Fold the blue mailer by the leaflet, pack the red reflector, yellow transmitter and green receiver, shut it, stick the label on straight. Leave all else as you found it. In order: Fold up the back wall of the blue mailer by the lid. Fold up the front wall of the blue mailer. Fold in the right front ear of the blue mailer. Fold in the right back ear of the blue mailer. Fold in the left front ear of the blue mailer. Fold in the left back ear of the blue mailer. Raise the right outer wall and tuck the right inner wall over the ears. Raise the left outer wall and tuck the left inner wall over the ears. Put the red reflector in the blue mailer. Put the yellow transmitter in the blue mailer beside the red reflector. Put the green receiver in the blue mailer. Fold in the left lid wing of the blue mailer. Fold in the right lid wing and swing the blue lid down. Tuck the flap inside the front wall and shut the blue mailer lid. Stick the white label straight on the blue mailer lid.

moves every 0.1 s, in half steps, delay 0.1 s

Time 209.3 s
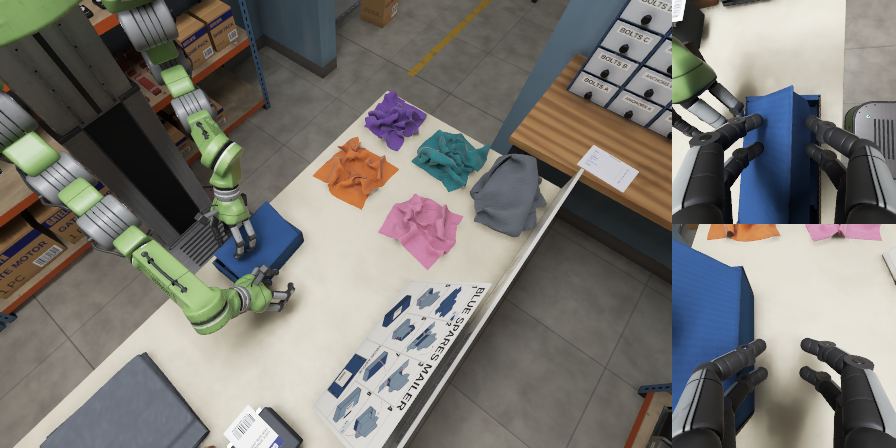C563 R455732326541579546574500433037t519473647i518527647m482526646r482472647e369678345 L427718348492588453423524559046t518531647i518469647m482468647r482534647e395691439

Lr500493500
L500502500r500492500
Rt500503500i500497500m500498500r500498501 L498504501498500496500m500502499r500491499
Rt500503499i500496499m500497499r500502499 L491514509490502489500r500490499
Rt500512496i500484495m500484495r500516495 L485524514483504479500r500489499
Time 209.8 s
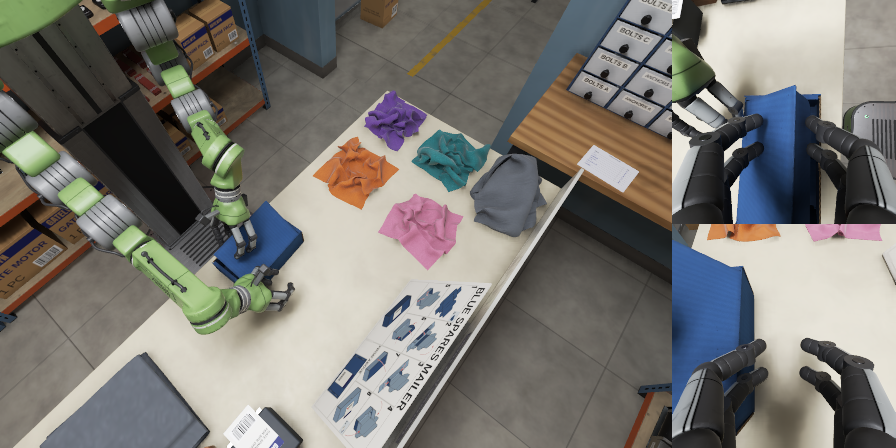C563 R455732326541579546574500433037t519474647i518526647m482526646r482473647e369678345 L427719348492588454422524558046t518531647i518469647m482468647r482535647e395691439

Rt500520492i500472489m500472489r500528489 L481528516480502474500
Rt500520492i500472488m500472488r500528488 L485526514483500479500r500490499
Rt500492503i500511504m500511504r500491504 L489516510501500502500m500506500
R500498500500498500500t500486506 L494508505519500524500m500508500
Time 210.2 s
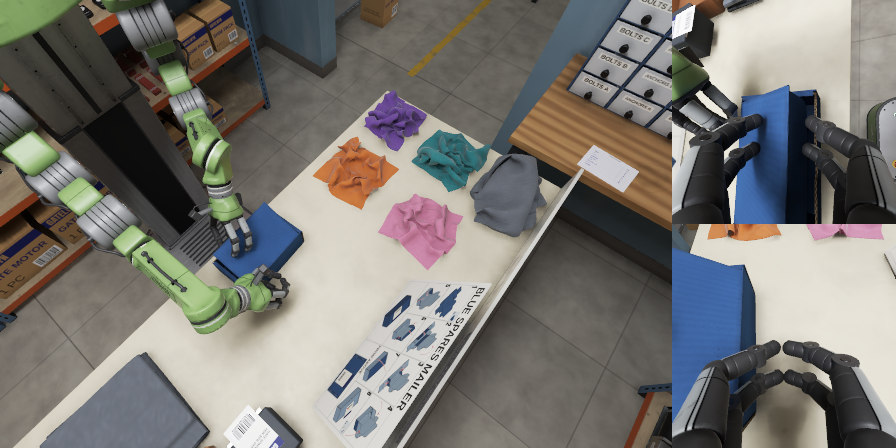C563 R455733326541579546574500433000t519491640i518503639m482505639r482494639e369679346 L425723350504582443428542555046t518531647i518469647m482464647r482530647e388700449

R512492496500492500500t500487505 L497506504525500532500m500511499r500494498
R518484491497488499500m500508503 L497508504524502530500m500513499
R493476472487494496500i500503501r500497501 L497512504523502529500m500514498r500496498
R458474452476504492500 L496510502522500529500m500515498r500497499
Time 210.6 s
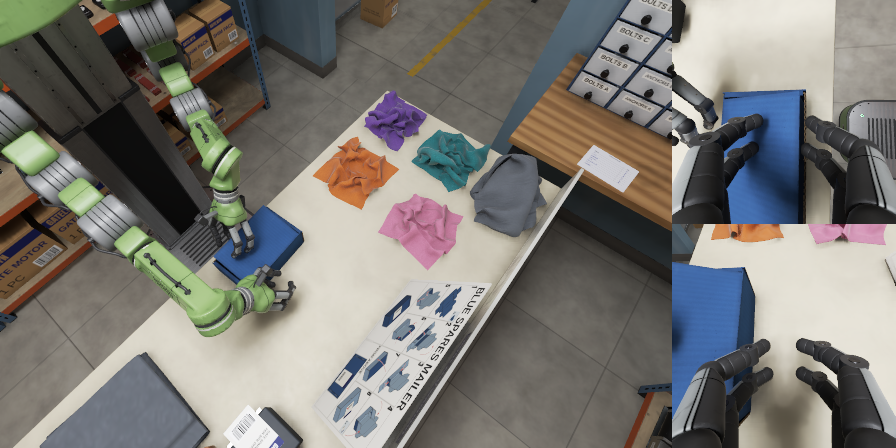C563 R457731325539579547578499437029t519478646i518522646m482522646r482478646e372675343 L424725351487589457422518560046t518531647i518469647m482463647r482528646e393693442

R435468432467512488500 L496510502522500529500m500514498
R427464422463514485500e433546518 L500508500523500529500r500502501
R427470413462514488500e439544513 L500514500518500522500m500504500r500505501
R432476409462514488500 L502516499512500514500m500500501
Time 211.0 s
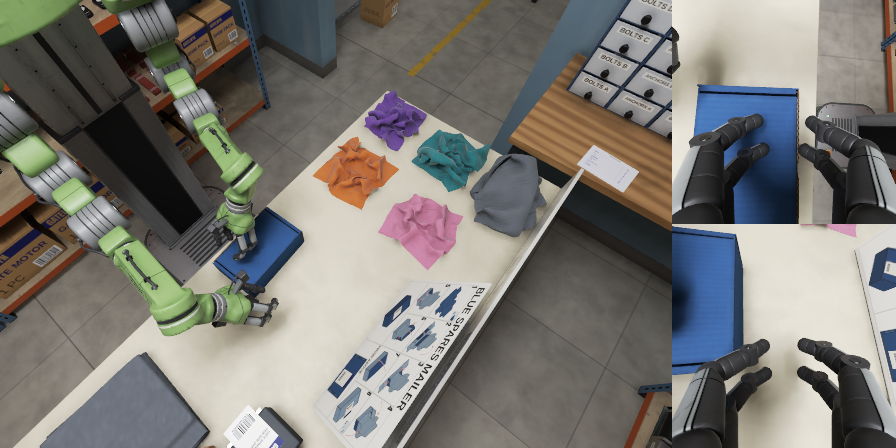C563 R446725310549584526572478435030t519477646i518523647m482523647r482477647e360683347 L423727352468590472422491561046t518531647i518469647m482476645r482526646e401685432

R435482407462512488500 L501514502506500508500m500497501
R439486405462512488500 Lm500494502
R441488404462514488500 Lm500491503r500501500
R445492404460514487500 Lm500489504
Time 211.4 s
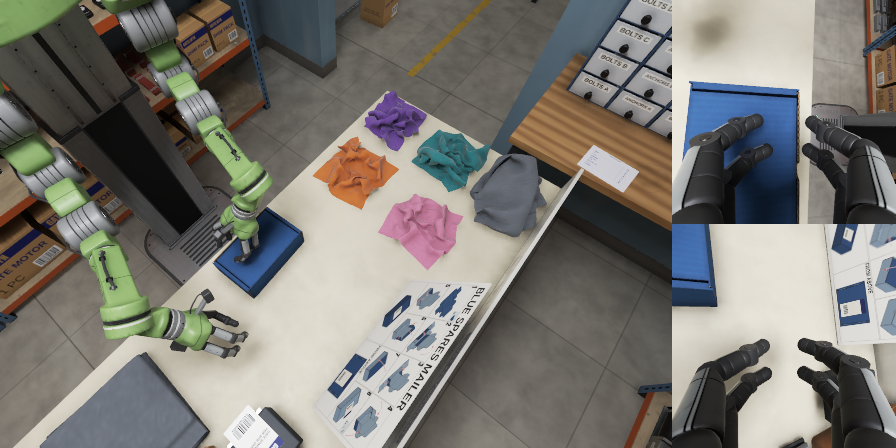C563 R431721288558581497563453438030t519477646i518523647m482523647r482477647e348690349 L424728351462589476422483561046t518531647i518469647m482479643r482530646e404683429

R464506411453516483500 Lm500488504
R485522418448520481500 Lm500486505
R507534425445520480500 Lm500484505
R522538433449518483500 Lm500482505
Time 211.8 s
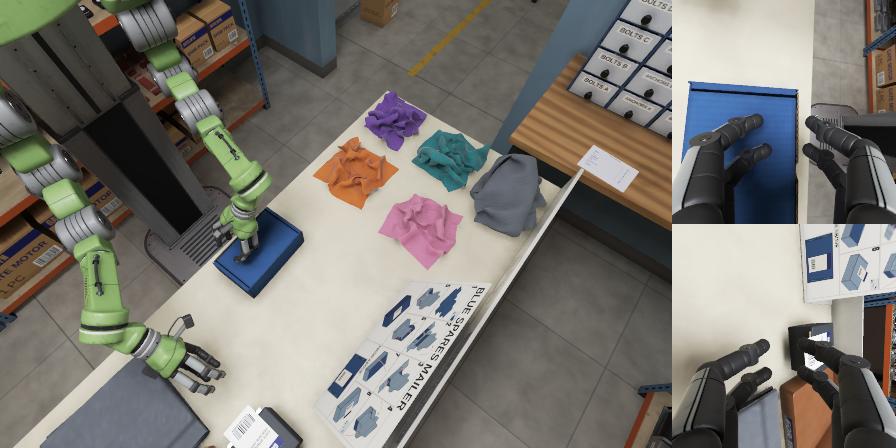C563 R423722267565567464548427451030t519477646i518523647m482523647r482477647e341700352 L423728351462589476422483561046t518531647i518469647m482478644r482531646e404683429

R530538449467512488500 Lm500480505
R532530466486506494500 Lm500479505
R522518482 Lm500477505
Lm500475505
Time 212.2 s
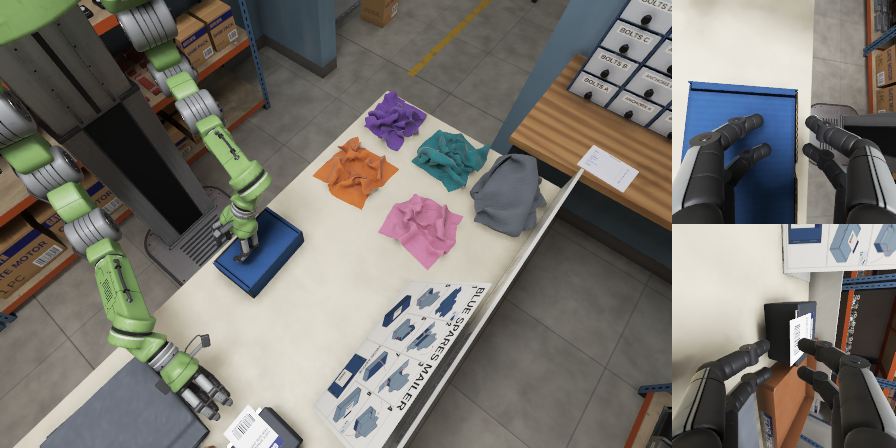C563 R428728255566550444538413467030t519477646i518523647m482523647r482477647e342705352 L423727351462589476422483561046t518531647i518469647m482477644r482531646e404683429

Lm500473504
Lm500472504
Lm500470504
R503500501 Lm500469504
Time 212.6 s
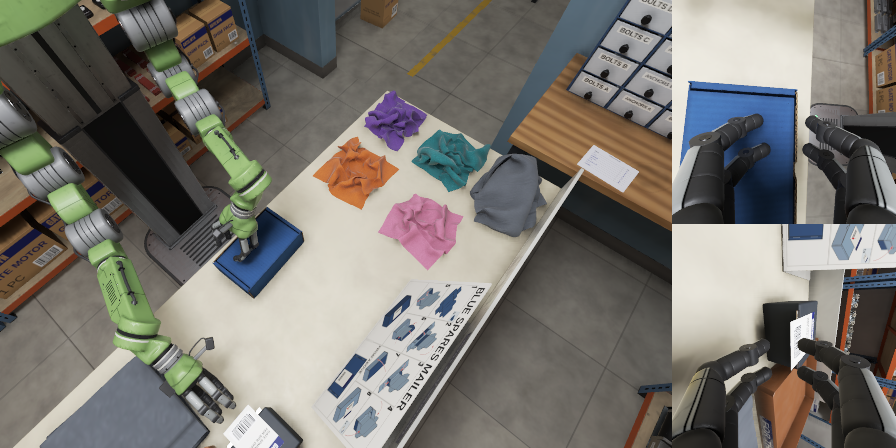C563 R429729254566550443537413467030t519477646i518523647m482523647r482477647e343705352 L423727351462590476422483561046t518531647i518469647m482476645r482531646e404683429

R504500500 Lm500468503
R505502497 Lm500466503
Lm500465503
Lm500464502
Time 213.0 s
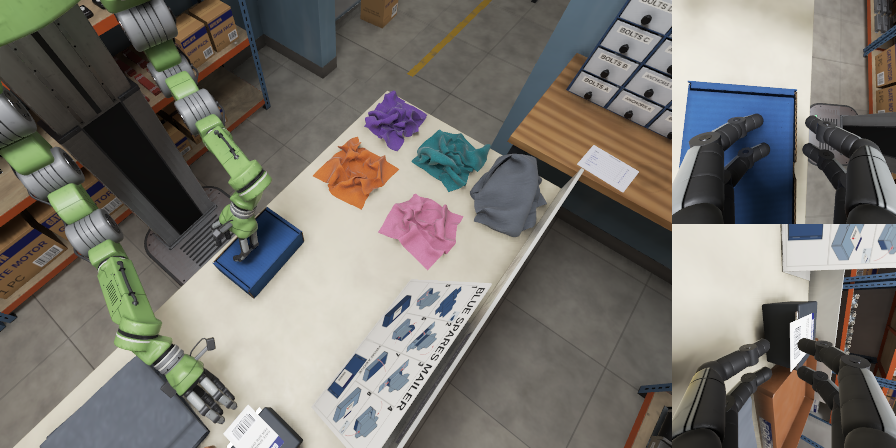C563 R430729254566550443537413467030t519477646i518523647m482523647r482477647e344704351 L423727351462590476422483560046t518531647i518469647m482476645r482531646e404683429

Lm500463502
Lm500463501
R507502496t500504500i500495500m500494500r500505500 L501508502m500462501
R518504487 L501490502m500463501
R527506478499498503500t500504500i500495500m500494500r500505500 L513478509502500499500
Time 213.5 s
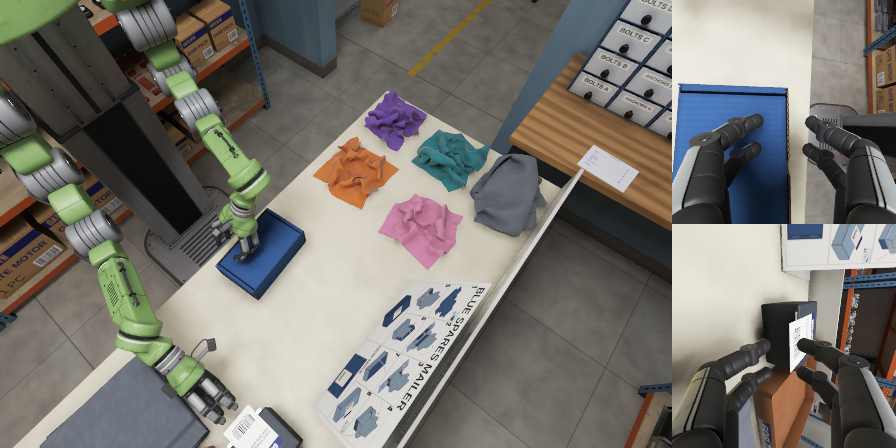C563 R431730253566550443537413467026t519479646i518521647m482521647r482479647e344704351 L423726351462590476422483560046t518531647i518469647m482461647r482531646e404682429

R530504476t500504500i500495500m500494500r500505500 L540472522503500492500m500484499
R524500481t500504500i500495500m500494500r500505500 L565470536504502485500m500515501
R515496490t500504500i500495500m500494500r500505500 L580478547504502480500m500527500
R507496496t500504500i500495500m500494500r500505500 L588484550504502478500m500527499
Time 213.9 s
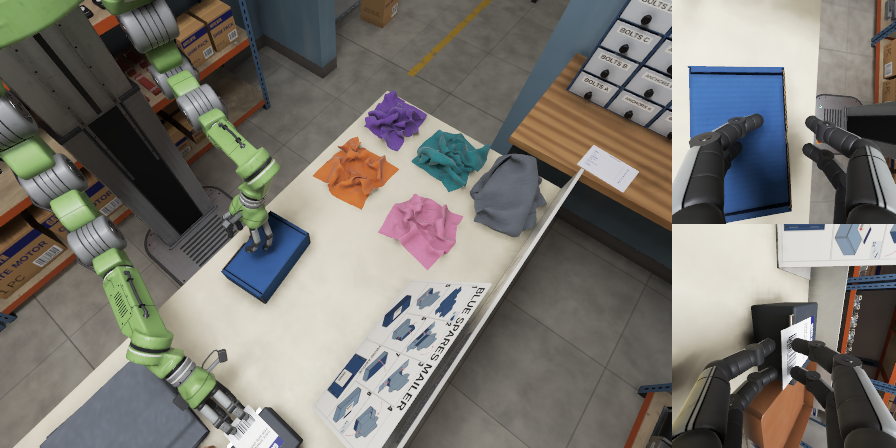C563 R437731247566550444539414468015t519484646i518515647m482514647r482485647e349700345 L434721356469593479421488560046t518531647i518469647m482447648r482531646e406678430

Rt500504500i500495500m500494500r500505500 L590486551506502477500
Rt500504500i500495500m500494499r500505500 L582488544505502479500m500507499
Rt500504500i500495500m500494499r500505500 L567492536505502484500m500503500
Rt500504500i500495500m500499499r500505500 L546494524503500487500
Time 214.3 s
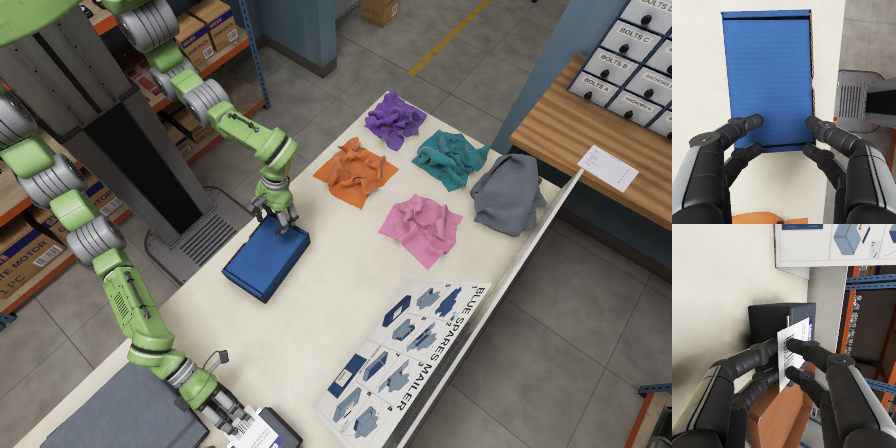C563 R438731247566550444539413468005t519489646i518510647m482508647r482490647e350699344 L453718367484597483421498561046t518531647i518469647m482468646r482531646e411677431

Rt500504501i500495500r500505500 L519498511
Rt500501500i500498499m500498499r500502499 L502500504
Rt500503498i500493497m500492497r500506497
R500498500t500506496i500488493m500486494r500511494
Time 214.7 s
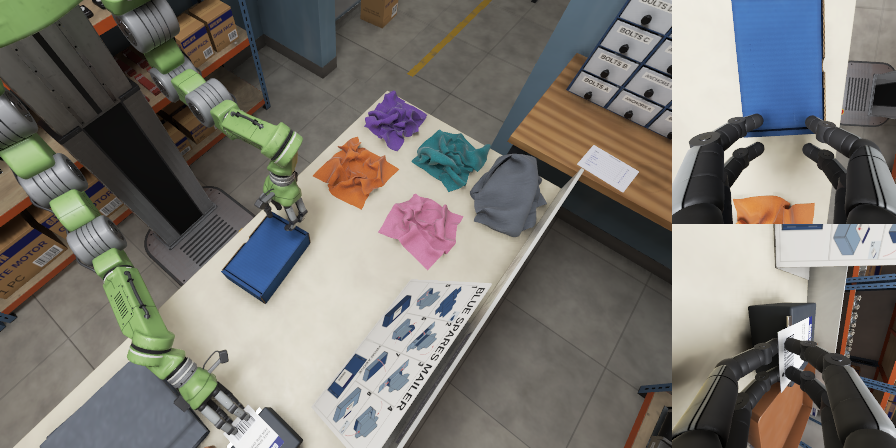C563 R438731247566550444538413468001t519491647i518508648m482508647r482492647e350699344 L458718369487598483421500561046t518531647i518469647m482469647r482531646e412677432

R500492500i500488494m500488495
R498484501i500489495
R500476500
R501464502i500491496m500490496
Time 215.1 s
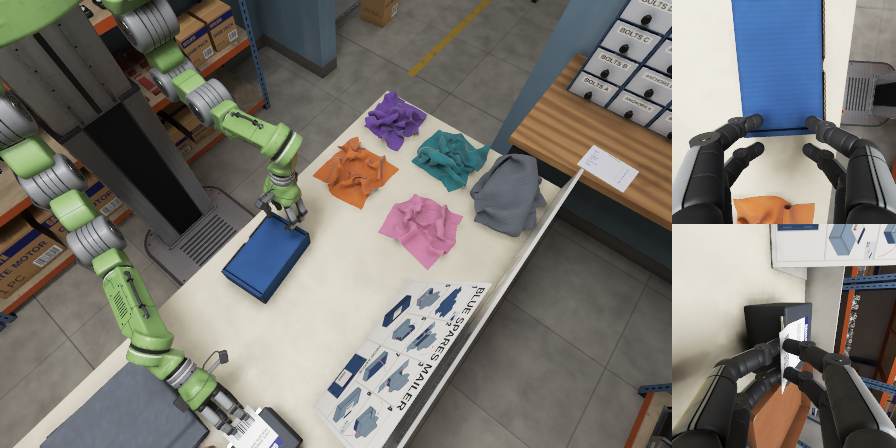C563 R438729247566550444539413468000t519493646i518506646m482506646r482493646e350699344 L458718369487598483421500561046t518531647i518469647m482469647r482531646e412677432

R499448503
R501442502
R502438499r500509496
R502450499
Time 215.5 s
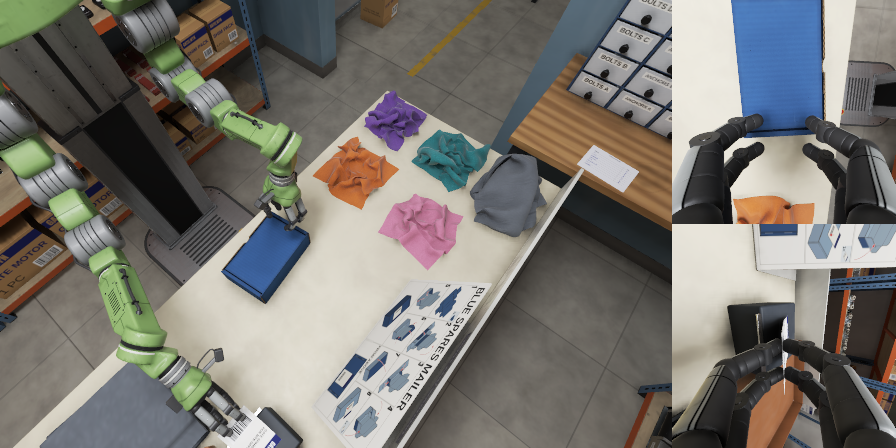C563 R438718247566550444539413468000t519493645i518505646m482506646r482494646e351696343 L458718369488598483421500561046t518531647i518469647m482469647r482531646e412677432

R502474499
hold
R499498503
hold
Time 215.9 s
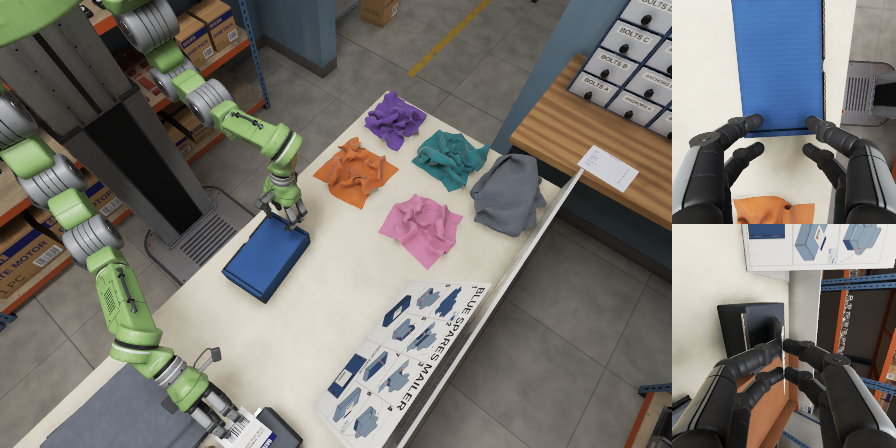C563 R439714246566550444539414468000t519493645i518505646m482506646r482494646e351694342 L458718368487598483421500561046t518531647i518469647m482469647r482531646e412677432

hold
hold
R497496504
R496496504 L497498504
hold
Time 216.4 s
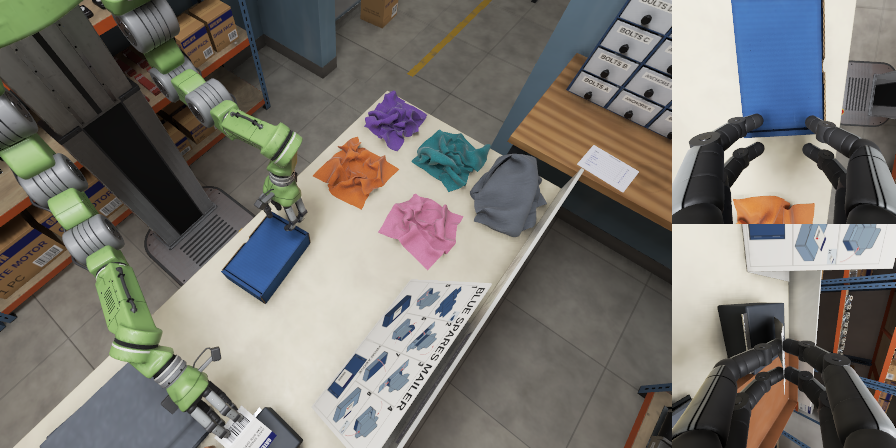C563 R439713246566550444539414468000t519493645i518505646m482506646r482494646e351694343 L458718369487598483421500561046t518531647i518469647m482469647r482531646e412677432

hold
hold
R482486513 Lt501497500i500503500m500503500r500498500
R471478530 Lt501492500i500508500m500508500r500492500
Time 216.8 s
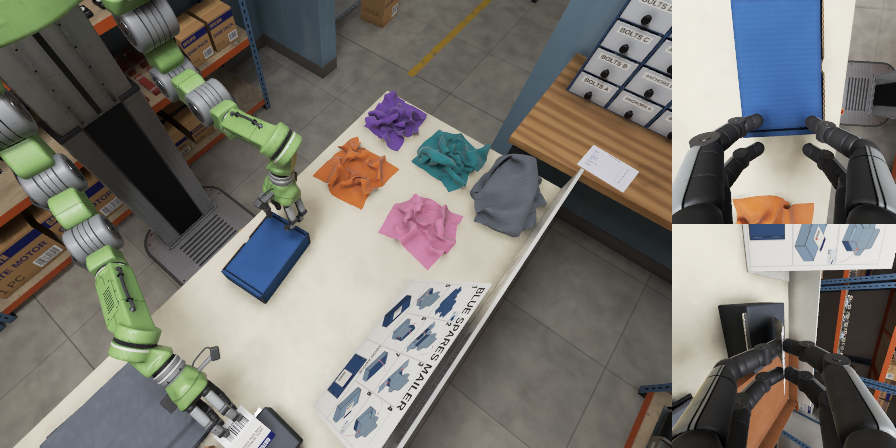C563 R438713247566550444539414468000t519493645i518505646m482506646r482494646e351694343 L457718369487598483421500561046t518531647i518469647m482469647r482531646e412677432

R473480563 Lt500488500i500512500m500512500r500488500
R486484592500498500500 Lt500488500i500512500m500512500r500488500
R496490607500496500500 Lt500488500i500512500m500512500r500488500
R504494610500494500500 Lt500498499i500503499m500503499r500498499
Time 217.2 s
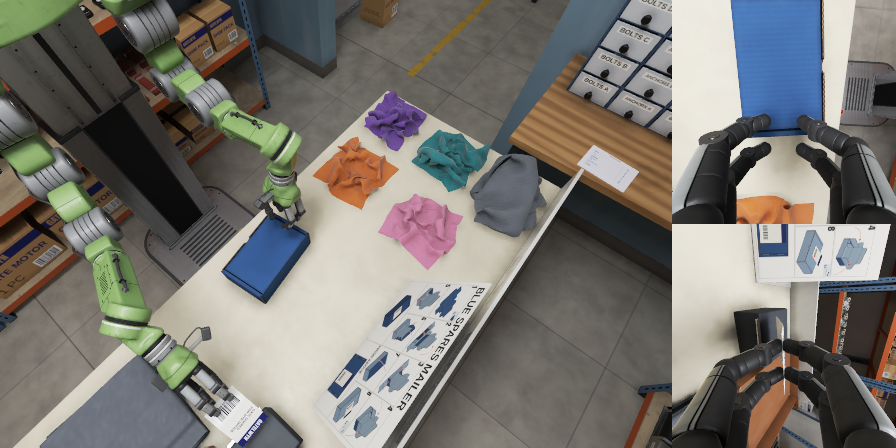C563 R433710259566550444539413468000t519493645i518505646m482506646r482494646e346700352 L457718369487598483421500561025t518520647i518479647m482479647r482521647e412677432

R506498609500494500500 L501500502t500495498i500508497m500508497r500492497
R504498610502494499500 Lt500497500i500504500m500504500r500496500
R503498608i500493497m500489495 Lt500497501i500503501m500503501r500498501
R504496610500496500500 Lt500498501i500502501m500501501r500499501
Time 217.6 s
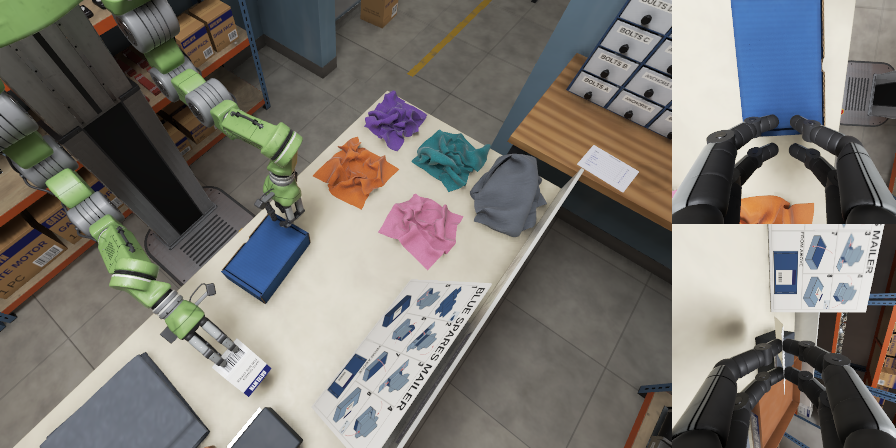C563 R434709282568550447540413470000t519493645i518505646m482506646r482494646e339705366 L458718369487598483421500561010t519513645i518487645m482487645r482513645e412677432

R504496610500494500500 Lt500498499i500503499m500503499r500497499
R504498610500494500500 Lt500494498i500509497m500509497r500491497
R504498610500494500500 Lt500499500i500501500m500501500r500500501
R503496608 Lt500498499i500504499m500503499r500497499
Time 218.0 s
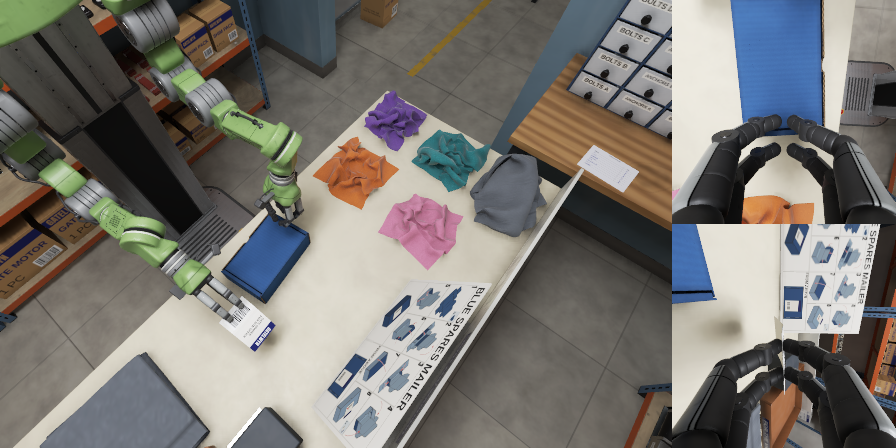C563 R435708306570550449541413471000t519493645i518505646m482506646r482494646e332708377 L458718369487598483421500561003t519510645i518491645m482491645r482510645e412677432

R503496608502496499500 Lt500503501i500496502m500496502r500503502
R504498610502494499500
R504502610500494500500
R506508605
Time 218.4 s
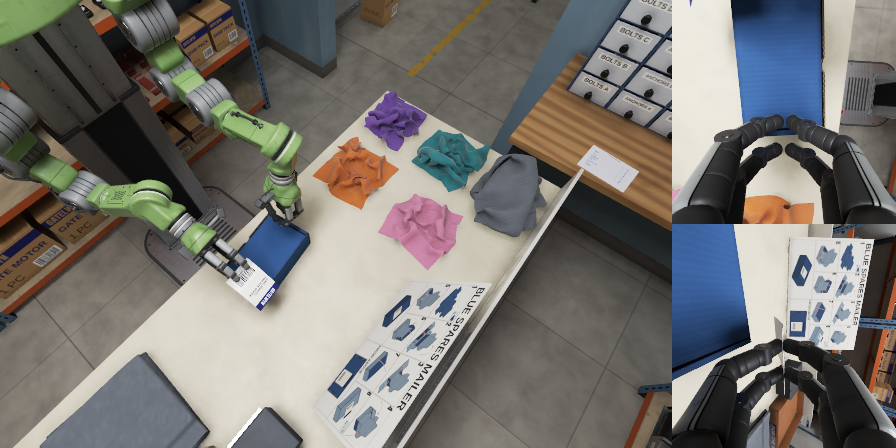C563 R436708329571550451541413472000t519493645i518505646m482506646r482494646e325708384 L458718369487598483421500561004t519510646i518491646m482490646r482510646e412677432

R506514582
R504516556
R502510530
hold
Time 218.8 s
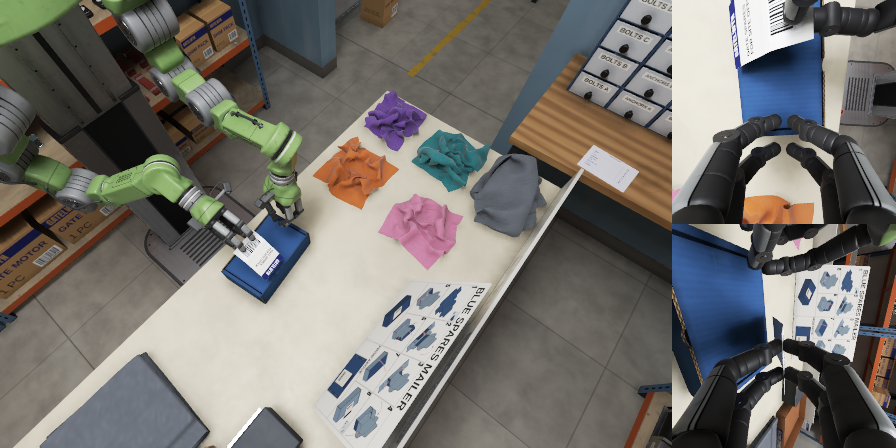C563 R437710347572550452542413473000t519493645i518505646m482506646r482494646e321709386 L458718369487598483421500561006t519511646i518489647m482489647r482511647e412677432

hold
hold
R498500501500498500500
hold
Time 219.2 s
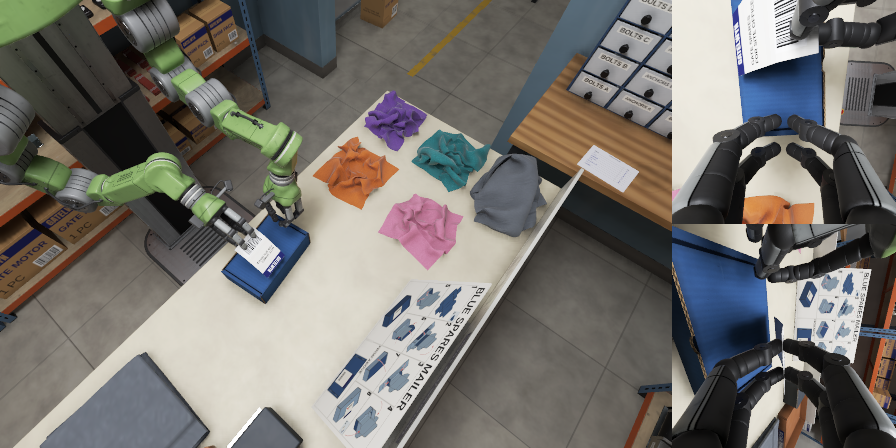C563 R437711348572550452542413473000t519493645i518505646m482506646r482494646e321709386 L458718369487598483421500561006t519511646i518489647m482489647r482511647e412677432

R498506501 L496496488496500502500
R499516503 L491494464490498507500
R499528503500498500500 L486490437480496514500
R496534504 L482486415474494520500
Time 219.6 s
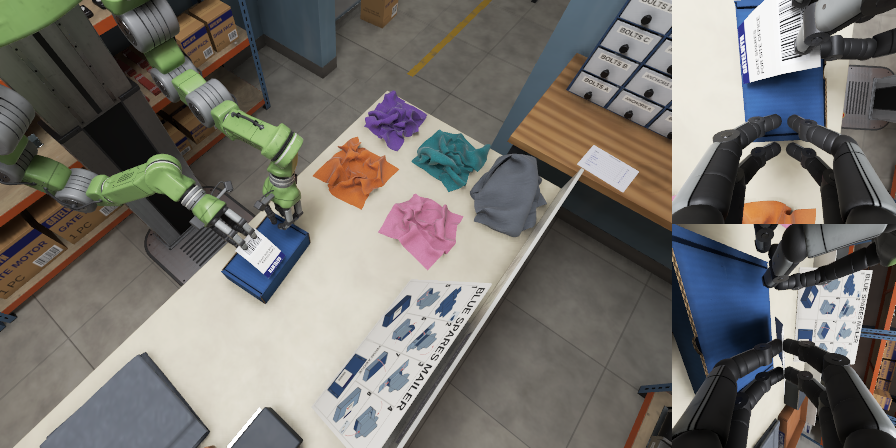C563 R437713349572550453542413473000t519493645i518505646m482506646r482494646e320710386 L457718365485597480421500561006t519511646i518489647m482489647r482511647e413676430

R489536505 L479484401468492521500
R485534510 L479484396466490522500
R483530511 L481502418473492518500
R485528510 L484536454483496511500
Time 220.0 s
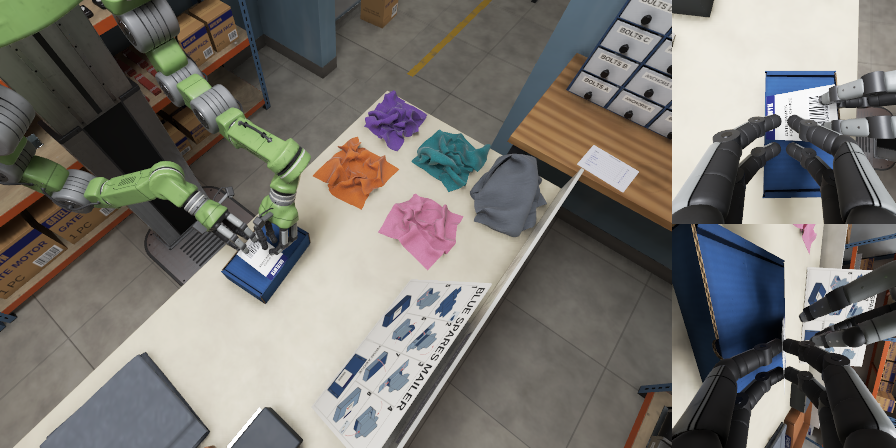C563 R435720350573550453542414473000t519493645i518505646m482506646r482494646e316711387 L453715344472587459417500556006t519511646i518489647m482489647r482511647e418676424

R490520507 L486556485491498504500
R496508504 L491554500
L494544505
L494534505
